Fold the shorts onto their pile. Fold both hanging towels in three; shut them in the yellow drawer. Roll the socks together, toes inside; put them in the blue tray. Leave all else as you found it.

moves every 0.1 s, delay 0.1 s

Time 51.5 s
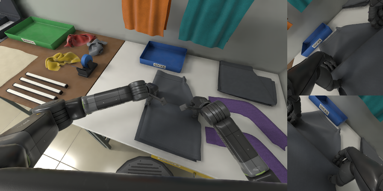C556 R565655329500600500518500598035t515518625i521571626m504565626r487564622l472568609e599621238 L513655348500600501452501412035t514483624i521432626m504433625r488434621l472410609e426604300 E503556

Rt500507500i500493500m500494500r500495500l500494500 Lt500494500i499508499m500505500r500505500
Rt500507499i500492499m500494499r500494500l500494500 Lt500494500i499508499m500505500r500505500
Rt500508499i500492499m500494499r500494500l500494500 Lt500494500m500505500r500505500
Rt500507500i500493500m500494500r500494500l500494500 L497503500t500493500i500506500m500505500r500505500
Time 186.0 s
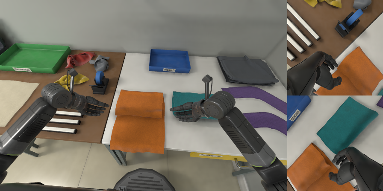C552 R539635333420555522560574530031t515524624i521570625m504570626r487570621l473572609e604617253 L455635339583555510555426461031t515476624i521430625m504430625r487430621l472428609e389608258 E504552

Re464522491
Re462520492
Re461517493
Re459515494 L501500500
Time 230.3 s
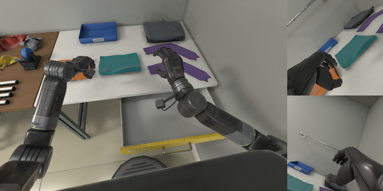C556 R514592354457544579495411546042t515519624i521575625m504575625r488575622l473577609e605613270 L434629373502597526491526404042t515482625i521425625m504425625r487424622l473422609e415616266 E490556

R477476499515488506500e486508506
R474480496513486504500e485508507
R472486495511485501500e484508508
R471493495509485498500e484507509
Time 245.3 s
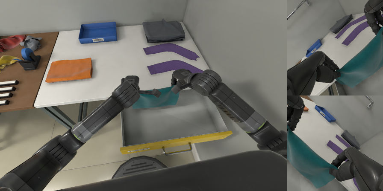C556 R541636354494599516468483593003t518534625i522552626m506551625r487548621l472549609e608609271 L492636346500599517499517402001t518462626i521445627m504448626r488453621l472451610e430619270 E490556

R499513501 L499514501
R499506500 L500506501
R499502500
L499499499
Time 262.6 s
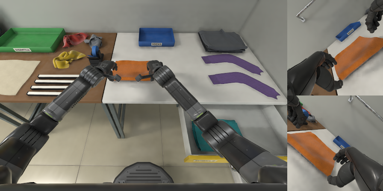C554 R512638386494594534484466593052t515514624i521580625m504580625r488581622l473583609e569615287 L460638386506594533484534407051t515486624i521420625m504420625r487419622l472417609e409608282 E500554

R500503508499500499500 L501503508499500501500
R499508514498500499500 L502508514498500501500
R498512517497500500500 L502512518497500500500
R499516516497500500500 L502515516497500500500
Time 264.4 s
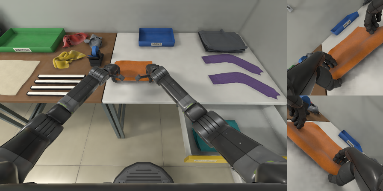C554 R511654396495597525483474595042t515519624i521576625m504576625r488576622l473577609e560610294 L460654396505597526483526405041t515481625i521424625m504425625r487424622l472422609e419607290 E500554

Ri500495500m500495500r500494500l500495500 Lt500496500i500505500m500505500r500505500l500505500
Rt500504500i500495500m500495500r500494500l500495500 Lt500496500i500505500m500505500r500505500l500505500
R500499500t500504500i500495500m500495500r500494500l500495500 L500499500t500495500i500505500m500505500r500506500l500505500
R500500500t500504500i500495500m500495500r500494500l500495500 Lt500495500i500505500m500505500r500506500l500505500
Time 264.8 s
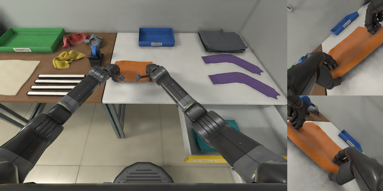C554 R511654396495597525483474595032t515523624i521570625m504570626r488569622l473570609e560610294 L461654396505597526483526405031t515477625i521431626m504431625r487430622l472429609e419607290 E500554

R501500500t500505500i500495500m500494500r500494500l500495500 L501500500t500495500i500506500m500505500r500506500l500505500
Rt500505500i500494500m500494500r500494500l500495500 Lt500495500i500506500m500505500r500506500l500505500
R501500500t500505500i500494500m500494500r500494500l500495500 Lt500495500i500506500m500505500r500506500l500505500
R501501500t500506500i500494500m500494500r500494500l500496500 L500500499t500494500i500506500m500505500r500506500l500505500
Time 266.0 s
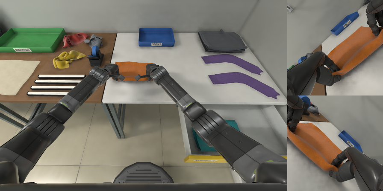C554 R510654397495596526483473595013t516529625i522555627m504560626r487548622l473552609e559610295 L461654397505596526483526405010t516471626i521447626m503446627r487451622l472448609e420607291 E500554

Rt500517496i499491497m500494498 Lt500485496i500508497m501504497
Lt500481495i499510497m501505497
L500502498t500481495i499509497
Rm500495498
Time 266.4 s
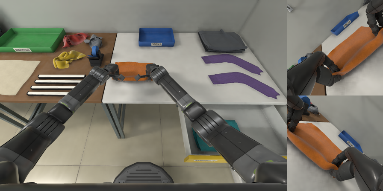C554 R510654397495596526483473595008t517533625i522555627m504558626r487548622l473550609e559610295 L461654397505596526483526405008t516471626i521449626m504446626r487452622l472451609e420607291 E500554

Rt499514496
Rm500495498
R503502499t500522492i498486494m500492497 L500501498t501474491i498514494m501508496
R503501499t502533485i497480491m500489495 L500500498t503463485i497521491m501511495
Rt503537482i497477490m501489495 L499500499t504459481i497524489m501512494
R502500499 L499500499
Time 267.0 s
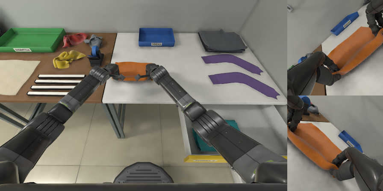C554 R510654397495596526483474595005t517535625i523555627m504555625r487548622l473550609e559610295 L461654397505596526483526405005t516467625i521447626m504447626r487451622l472451609e420607291 E500554

Rt502536482r500499499l500499500
Rt503536482i497476489m500490496 Lm500512494
Lt503460481
hold
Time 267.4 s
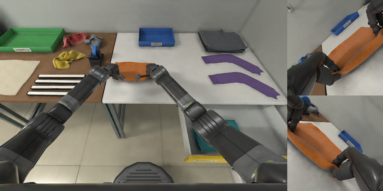C554 R510654397495597526483474595003t517536625i521555627m505554625r487547621l473549609e559610294 L461654397505596526483526405004t517467625i522448626m504447626r487451622l472451609e420607291 E500554

Rt503537482i498475489
R502500499 L500499498m501512494e497498501
R502497499501500500500 L499496498501500501500
R502491500502500500500m500490495 L499491499502500500500m502512494
R502484501503500500500 L499485500503500500500
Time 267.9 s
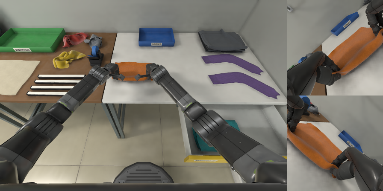C554 R510653397495596526483473595003t517536625i521555627m504553625r487547621l473549609e560610294 L461653397505596526483527405004t517467625i522448626m502448626r487451622l472451609e419606291 E500554

R501479501504500500500m501490495 L500479501504500500500t503460481
R501477500505500501500 L500477500505500499500
R502478500505500501500 L501477500505500499500
R502479500504500501500e507498501 L501478500504500499500
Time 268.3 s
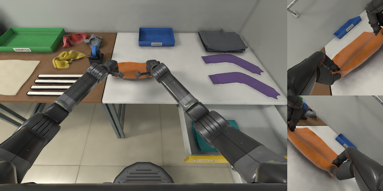C554 R511646397494595531483468593003t516537625i521555627m504553625r487547621l473549609e561610293 L460646397505595531484532407004t517467625i522448626m504448626r487451622l472451609e416606290 E500554

R501482500503500501500e506497502 L500481501504500500500
R500486500503500501500 L500486500503500500500
R501492500 L501493499
R501496499 L501496499i496524488m501513493
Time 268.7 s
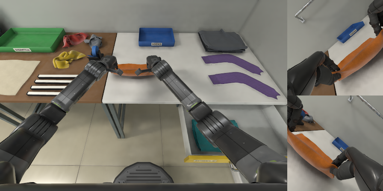C554 R511639398493593536483463591003t517537625i521555627m504553625r487547621l473549609e564610294 L460639398506593536484537408004t517466625i522448626m504447626r487451622l472451609e415606289 E500554

hold
hold
hold
R501495500 L500494500
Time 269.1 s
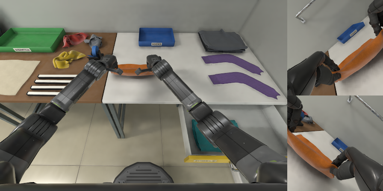C554 R511638398493593537484463591002t517537625i521555627m504553625r487547621l473549609e564610294 L461638398506593537484537408004t517466625i522447626m507447626r487452622l472451609e415606289 E500554

R501489501 L501488501
R501479502 L501480502
R502472503 L502473502
R504467502 L504467502
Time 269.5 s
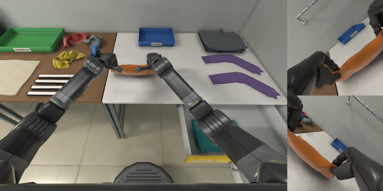C554 R511634399493593537484463591002t517537625i521555627m504553625r487547621l473549609e564609295 L461634399506593536484537408004t517466625i522447626m508447626r487452622l472451609e414604291 E500554

R506467501 L505466501
R506470500 L506469500
R508475498 L508475498
R512478494499500499500 L512478494499500500500e501492507
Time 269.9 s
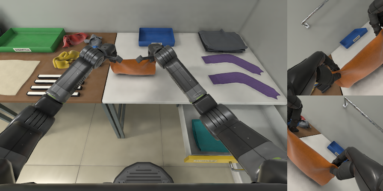C554 R513621400493593537484463591002t517537625i521555627m504553625r487547621l473549609e566605298 L462621399506593537484537408004t517466625i522447626m508447626r487452622l472451609e414600294 E500554

R517481488498500499500 L516481488498500500500
R521484481497500500500 L521483481498500501500
R525486475497500500500 L525486475497500501500
R527489472497500499500t503537481e528503490 L527489472497500501500
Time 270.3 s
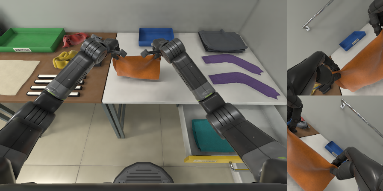C554 R519613395494594534483465592002t517537625i521555627m504553625r487547621l473549609e572604297 L469613395506594535484535408004t517466625i522447626m508447626r487452622l472451609e415598296 E500554

R526492472497500499500 L526492472497500501500
R525496473497500499500 L525495473497501500500
R523498475497500500500 L523497475498501500500
R522499475497500500500 L522499476497500501500
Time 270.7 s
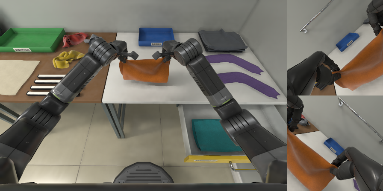C554 R530609384495595531483469593002t517537625i521555627m504553625r487547621l473549609e583606292 L480609383505595531484531406004t517466625i522447626m508447626r487452622l472451609e418600296 E500554

R522499475497500499500 L522499475497500501500
R522499476497500499500 L521499475497500500500
R522499475497500499500 L522499475497500500500
R520498477497500500500 L519499477e510502502
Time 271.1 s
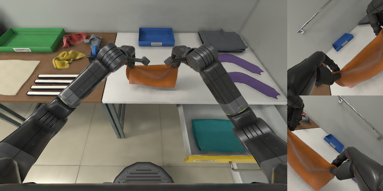C554 R539610373495596527483472595002t517537625i521555627m504553625r487547621l473549609e592607285 L489609373505596527484527405004t517466625i522447626m508447626r487452622l472451609e423603296 E500554

R516499480 L516499480498500501500
R511499486 L510498486
R507499491499500499500 L506498491
L503499495
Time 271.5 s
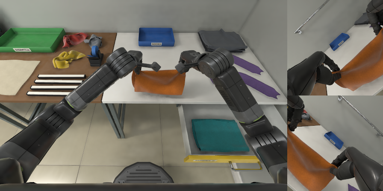C554 R546609365495597525483475595002t517537625i521555627m504553625r487547621l473549609e599608279 L496609365504597524484525404004t517466625i522447626m508448626r487452622l472451609e427604297 E500554

R500499498
hold
hold
hold
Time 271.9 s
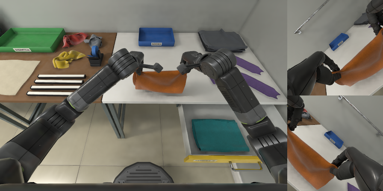C554 R547610364496597524483476595002t517537625i521555627m504553625r487547621l473549609e600607279 L497609364504597524484524404004t517466625i522447626m508448626r487452622l472451609e428604297 E500554

L498499499
R498498498 L497499499
hold
L498499499
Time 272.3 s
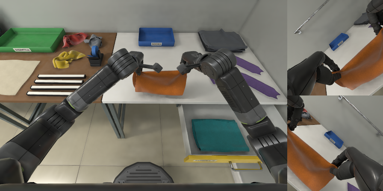C554 R547610364496597524483476595002t517537625i521555627m504553625r487547621l473549609e600607279 L497609364504597524484524404004t517466625i522447626m508448626r487452622l472451609e427604297 E500554

hold
hold
hold
B500495500
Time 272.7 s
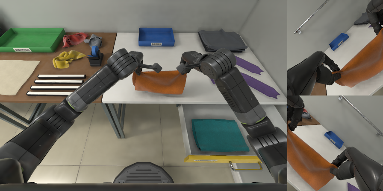C554 R547609364496597524483476595002t517537625i521555627m504553625r487547621l473549609e600607279 L496609364504597524484524404004t517466625i522447626m508448626r487452622l472451609e427604297 E500554

B499486500
B498475501
B497465501
B496456501
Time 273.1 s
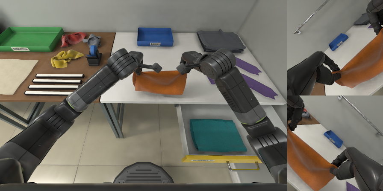C554 R548609364496597524483476595002t517537625i521555627m504553625r487547621l473549609e602607278 L497609364504597524484524404004t517466625i522447626m508448626r487452622l472451609e429604297 E500554

B495449501
B495444502
B495441502
B495440502
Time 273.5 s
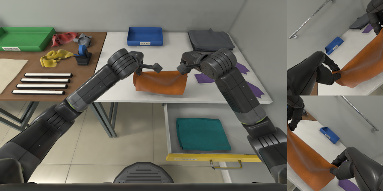C554 R547609364496597524483476595002t517537625i521555627m504553625r487547621l473549609e600607279 L497609364504597524484524404004t517466625i522447626m508448626r487452622l472451609e427604297 E500554

B496441501
B496445501
B496449502
B496455502
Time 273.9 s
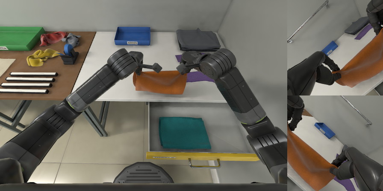C554 R547610364495597524483476595002t517537625i521555627m504553625r487547621l473549609e599607279 L496609364504597524484524404004t517466625i522447626m508448626r487452622l472451609e426604297 E500554

B497464501
B498474500
L497499499 B499484500
hold
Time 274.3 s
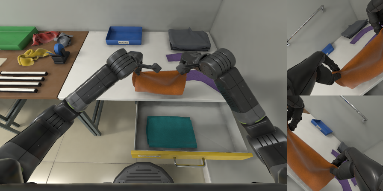C554 R546609364495597524483476595002t517537625i521555627m504553625r487547621l473549609e598607279 L495609364503597524484524404004t517466625i522447626m508448626r487452622l472451609e425604297 E500554

hold
hold
hold
hold
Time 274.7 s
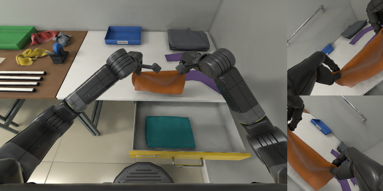C554 R547609364496597524483476595002t517537625i521555627m504553625r487547621l473549609e600607279 L496609364504597524484524404004t517466625i522447626m508448626r487452622l472451609e427604297 E500554

hold
hold
hold
hold
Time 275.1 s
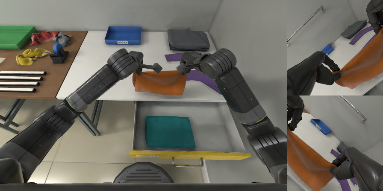C554 R547609364495597524483476595002t517537625i521555627m504553625r487547621l473549609e600607279 L496609364504597524484524404004t517466625i522447626m508448626r487452622l472451609e427604297 E500554

L499499499 E498500
E484503
E467507
E457509
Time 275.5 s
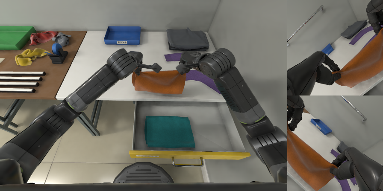C554 R545609364495597524481476595002t517537625i521555627m504553625r487547621l473549609e599607280 L495609364503597524485524404004t517466625i522447626m508448626r487452622l472451609e426604296 E499554

E466507
hold
hold
hold
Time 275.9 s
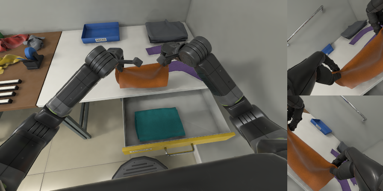C556 R525609370492597523467476591002t517537625i521555627m504553625r487547621l473549609e591607295 L475609362500597524499524403004t517466625i522447626m508448626r487452622l472451609e418604284 E491556

hold
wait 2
R502499496 L502499496
R506499492 L505499492
R511500486499500500500 L511499487499501500500
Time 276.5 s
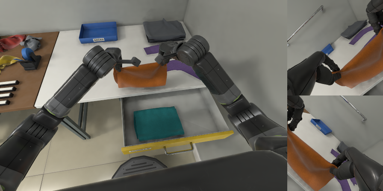C556 R524609370492597523467476591002t517537625i521555627m504553625r487547621l473549609e591607295 L475609361500597524500524403004t517466625i522447626m508448626r487452622l472451609e418604283 E490556

R516501482499501499500 L515501483
R519502480499501499500 L518503480499500500500
R520504479498501499500 L520505480498501500500
R520506481 L519506482498501500500
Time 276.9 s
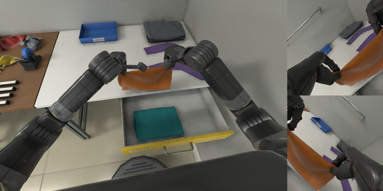C556 R530610363492597522467477592002t517537625i521555627m504553625r487547621l473549609e598607289 L481610355500597523500523403004t517466625i522447626m508448626r487452622l472451609e421606283 E490556

R518509484498500499500 L517508484498501500500
R517515486498500499500 L517515485498500500500
R516520487498500499500 L516521487497500500500
R512525490498500499500 L512526491
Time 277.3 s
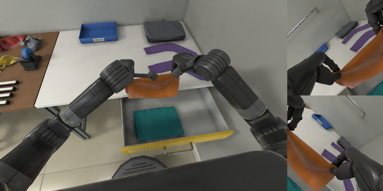C556 R539614356493598519468480592002t517537625i521554627m504553625r487547621l473549609e606606281 L489614348500598520499520402004t517466625i522447626m508448626r487452622l472451609e426609282 E490556

R508528494498500499500 L507528494498500500500e500508490
R503529498 L502529497e497507490
R500528499 L499529499
R499527499 L498527499
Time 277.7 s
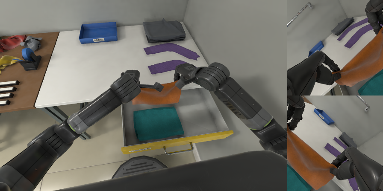C556 R542627353494598517467482593002t517537625i521554627m504553625r487547621l473549609e609607273 L493627345500598517499517402004t517466625i522447626m508448626r487452622l472451609e427613278 E490556

R500523499 L499524499
R500517499 L499517499
R500510500 L499510500
R499504500
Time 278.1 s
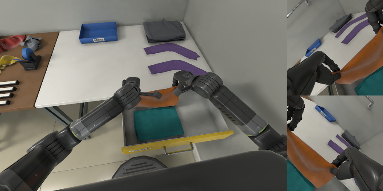C556 R543637353494598517467482593002t517537625i521554627m504553625r487547621l473549609e608610268 L493637345500599517499517401004t517466625i522447626m508448626r487452622l472451609e427616274 E490556

R499500500 L499501500
hold
hold
hold
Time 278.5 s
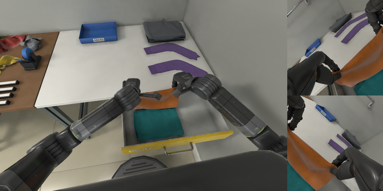C556 R543638353494598517467482593002t517537625i521554627m504553625r487547621l473549609e608610268 L493638345500598517499517402004t517466625i522447626m508448626r487452622l472451609e427616273 E490556

hold
hold
hold
R499501499 L499501499
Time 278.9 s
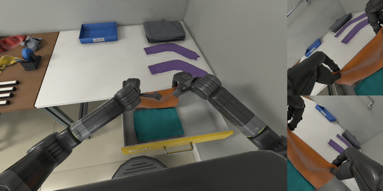C556 R543638353494598517467482593002t517537625i521554627m504553625r487547621l473549609e608610268 L493638345500598517499517402004t517466625i522447626m508448626r487452622l472451609e427616273 E490556

R500504498499500500500 L499504498
R500510495 L499510495499500500500
R500513493499500499500 L500513493498500500500
R501516490498500499500 L500515490
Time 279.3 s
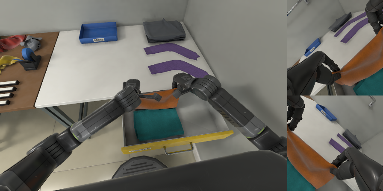C556 R543640352494599516467483593002t517537625i521554627m504553625r487547621l473549609e608610267 L493640344500599517499517401004t517466625i522447626m508448626r487452622l472451609e426617272 E490556

R502516488 L501516488499501500500
R502515485499500499500 L501516485498501500500e497505491
R502513484499500499500 L501514483e497505491
R502513482498500499500 L502513481498500500500e498506489
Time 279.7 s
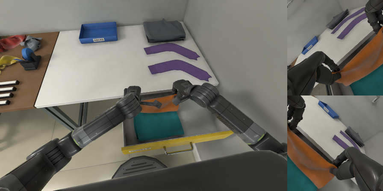C556 R544647347495599514467485593002t517537625i521554627m504553625r487547621l473549609e609611262 L494647339500599514498514401004t517467625i522448626m508448626r487452622l472451609e426619268 E490556

R503513481 L502513480e499506488
R503513480499500499500 L502513480499500500500e499506488
R503513480498500499500 L503513480498500500500e500506488
R503513481 L502514482e500505488
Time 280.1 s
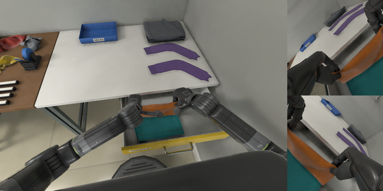C556 R545653339496599512467487594002t517537625i521554627m504553625r487547621l473549609e610611255 L495653331500599513498513401004t517467625i522448626m508448626r487452622l472451609e425622263 E490556

R503514482 L502515482498500500500
R502515483499500499500 L501515483
R502515483498500499500 L501514483499500500500
R502515483 L502515483499500500500
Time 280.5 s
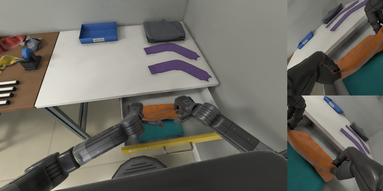C556 R546660331497599510467489594002t517537625i521554627m504553625r487547621l473549609e611610248 L496660323500599510499510401004t517467625i522448626m508448626r487452621l472451609e425624258 E490556

R502515483 L502515483
R502515484499500499500 L502515484499500500500
R502515484498500499500 L502515484498500500500
R502514486 L501514486
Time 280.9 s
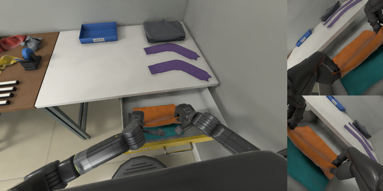C556 R547666324497600509467491594002t517537625i521554627m504553625r487547621l473549609e611610242 L498666316500600509499509400004t517467625i522448626m508448626r487452621l472451609e425626253 E490556

R502512488 L501512487e498502493
R501507492 L500508491
R500505495 L500505495499500500500
hold
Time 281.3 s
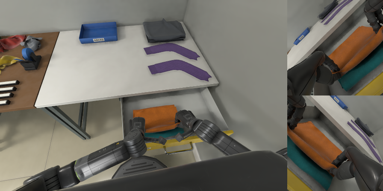C556 R548671319497600507467492594002t517537625i521554627m504553625r487547621l473549609e611610237 L499671310500600508499508400004t517467625i522448626m508448626r487453621l472451609e425627250 E490556

R500500500499500500500 L499501500
hold
hold
R499502497501500500500 L499502497501500500500
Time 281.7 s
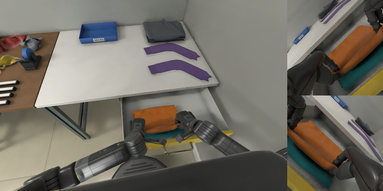C556 R549672318497600507467493594002t517537625i521554627m504553625r487547621l473549609e611610236 L499672310500600507499507400004t517467625i522448626m508448626r487453621l472451609e426627249 E490556

R500505494 L499504494
R500504495501500500500 L499504495
R500501499
hold
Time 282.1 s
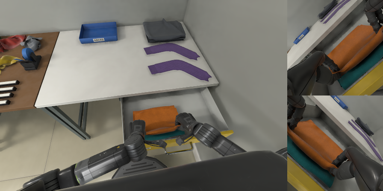C556 R549673316497600508467491594002t517537625i521554627m504553625r487547621l473549609e611610234 L499673308500600508499508400004t517467625i522448626m508448626r487453621l472451609e425628248 E490556

hold
Rt503536482 Li497524489m497512494
Rt501524489i499486494m500499498r499508502l498507501 Lt501473488i498513494m497504496r500493501l498493501
Rt499499498i500507499m500514500r499518502l497520502 Lt499498497i500490500m498487499r499482502l497481502
